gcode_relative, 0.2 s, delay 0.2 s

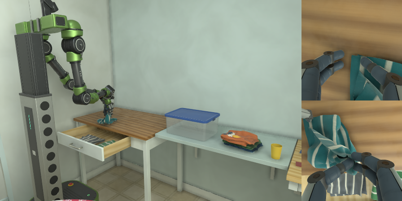R 503 -57 901, 24 3 -97, 1 -100 -3, 0, tips 0 -5 141, 12 7 144, -12 7 144. L 629 109 802, 14 13 -98, 2 -99 -13, 31, tips 0 26 146, 12 -23 147, -12 -23 147. Base. Camera -812 -1598 1400, 77 61 -20, 62 -79 -2

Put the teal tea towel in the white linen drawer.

T1 G91 G1 X-8.0 Y5.8 Z0.4 A0.3 B-0.8 C0.0 S0.0
T2 G91 G1 X-0.6 Y6.8 Z0.0 A0.0 B0.0 C0.0 S30.4
